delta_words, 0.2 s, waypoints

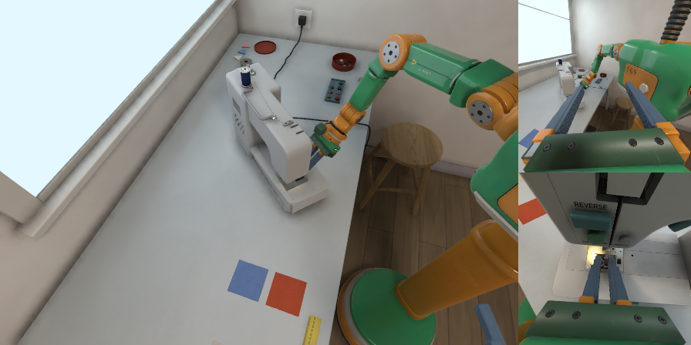R 90 714 509, -62 72 -32, -46 1 89, 12. L 283 357 51, 5 9 100, 98 -20 -3, 80. Camera 810, -4 81 58, 100 5 0

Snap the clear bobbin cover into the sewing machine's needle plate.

R right 3 down 14 near 2 tipright 1 close 1 L left 1 away 2 tipaway 0
